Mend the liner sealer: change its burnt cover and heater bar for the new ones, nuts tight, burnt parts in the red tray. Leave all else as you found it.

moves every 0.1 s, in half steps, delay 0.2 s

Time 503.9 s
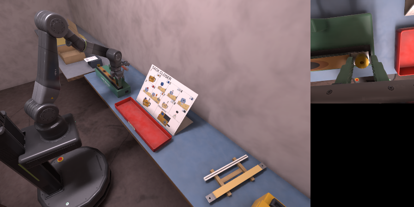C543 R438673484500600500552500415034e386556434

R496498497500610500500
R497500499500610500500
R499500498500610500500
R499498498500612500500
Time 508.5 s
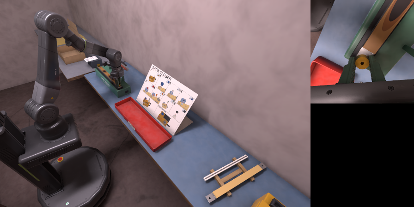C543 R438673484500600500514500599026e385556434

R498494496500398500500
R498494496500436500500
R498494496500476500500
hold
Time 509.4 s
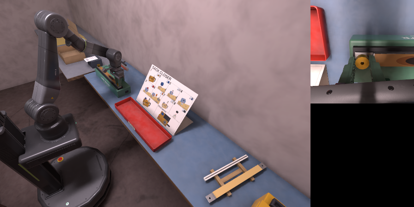C543 R438673484500600500430500571026e385556434

hold
hold
R499500498500508500500
R498500496500546500500
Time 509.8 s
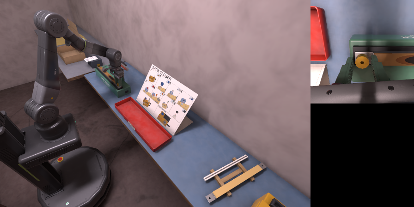C543 R438672484500600500430500571034e385556434

R498498496500588500500
R499498498500606500500
R499498498500610500500
R499500498500610500500
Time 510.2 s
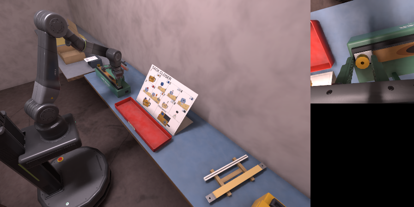C543 R438673484500600500458500591034e385556434

R499498498500610500500
R499498498500612500500
R499498498500612500500
R498500496500610500500
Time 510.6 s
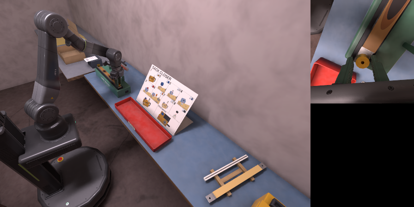C543 R438673484500600500539500592034e385556434

R498500496500610500500
R499498498500610500500
R500498500500610500500
R499498498500610500500
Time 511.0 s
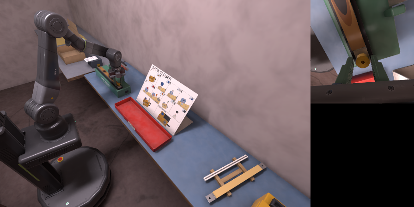C543 R438673483500600500594500533034e385556434

R499500498500610500500
R499500498500612500500
R497498499500612500500
R497498499500610500500
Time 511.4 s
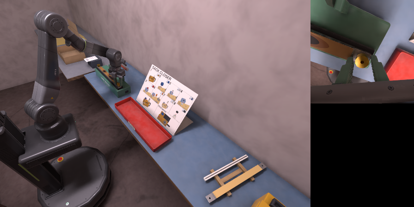C543 R438673484500600500588500452034e385556434

R499498498500610500500
R499500498500610500500
R499498498502610499500
R499498498502612499500
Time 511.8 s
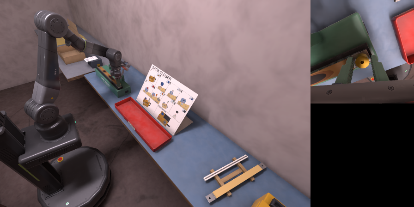C543 R438673484500600500523500403034e385556434

R498498496500612500500
R499500498500610500500
R499500498500610500500
R499498498500610500500
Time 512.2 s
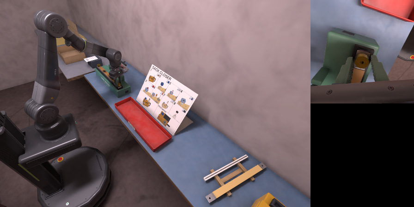C543 R438673484500600500443500418034e385556434

R499498498500610500500
R499498498502610499500
R499500498502604499500
R499498498500564500500
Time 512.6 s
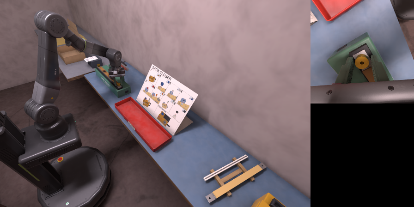C543 R438673484500600500401500486034e386556434

R499498498500522500500
R499498498500504500500
R498498496500500500466
hold
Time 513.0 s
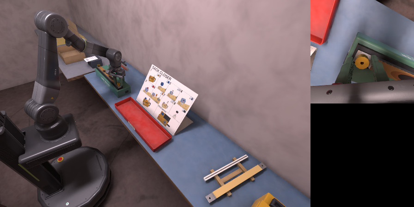C543 R438673484500600500406500535034e385556434

hold
hold
hold
hold
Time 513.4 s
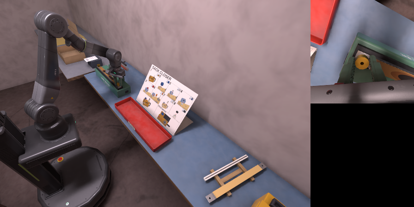C543 R438673483500600500407500535024e385556434

R499500498500492500500
R499498498500454500500
R499498498500412500500
R497498499500394500500
R497498499500390500500
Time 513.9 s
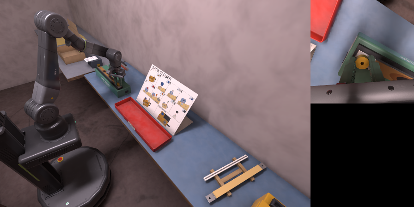C543 R438673483500600500402500521024e385556434

R497498499500388500500
R497498499500388500500
R497498499500390500500
R497498499500390500500
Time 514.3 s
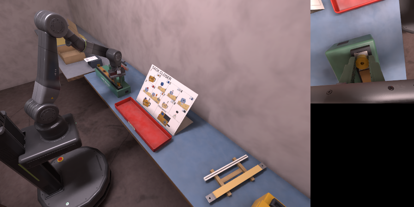C543 R438673484500600500418500443024e385556434

R496498497500390500500
R496498497500390500500
R496498497500388500500
R496496497500388500500
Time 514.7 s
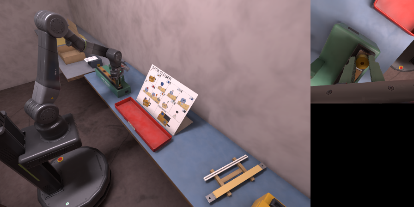C543 R439673484500600500487500401024e386556434

R496496497500390500500
R496496495500390500500
R496496495500388500500
R496496495500388500500
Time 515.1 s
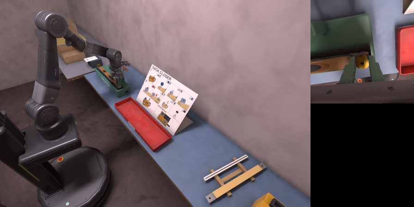C543 R439673484500600500565500424024e385556434

R496496495498390501500
R497496495498390501500
R497496495500390500500
R497496495500390500500
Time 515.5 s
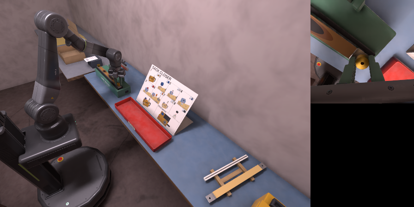C543 R438673484500600500600500497024e385556434

R498496496498388501500
R498496496498388501500
R498496496500390500500
R500494496500390500500
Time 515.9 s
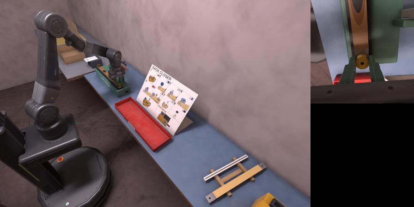C543 R438673484500600500569500572024e385556434

R500494496500390500500
R500494496500388500500
R499494498500388500500
R499494498500398500500
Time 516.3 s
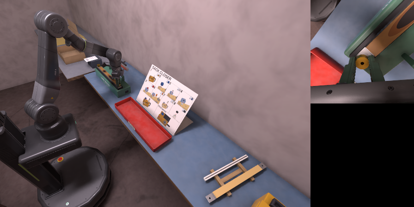C543 R438673484500600500493500600024e385556434

R499494498500436500500
hold
R499494498500496500500
hold
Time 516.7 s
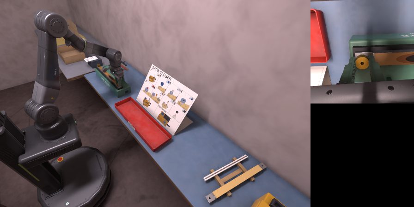C543 R438673484500600500431500573024e385556434

hold
R499494498500500500510
hold
hold
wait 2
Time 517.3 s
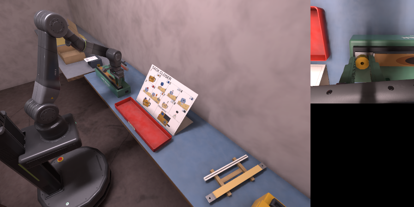C543 R438673484500600500430500571024e385556434

hold
R499500498500508500500
R499500498500546500500
R498500496500588500500
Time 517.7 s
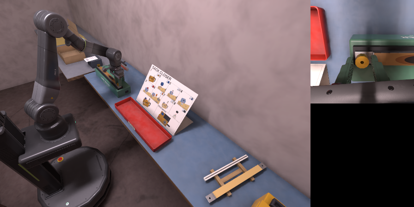C543 R438672484500600500430500571034e385556434

R498500496500608500500
R499498498500610500500
R499498498500610500500
R499498498500610500500
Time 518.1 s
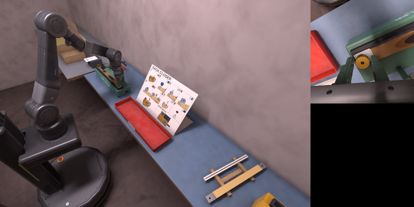C543 R438672484500600500478500597034e385556434

R499498498500610500500
R499498498500612500500
R499500498500612500500
R498500496500610500500
